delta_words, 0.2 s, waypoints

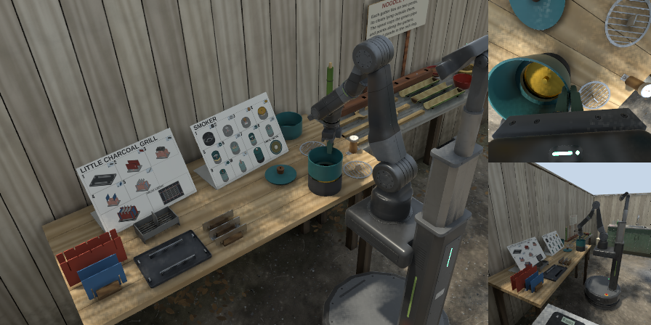R 271 1186 1636, 0 100 0, 41 0 91, 4. Base. Camera 1331, -5 60 80, 100 8 0

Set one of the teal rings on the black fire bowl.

R right 1 down 9 tipnear 1 close 4 B500500500
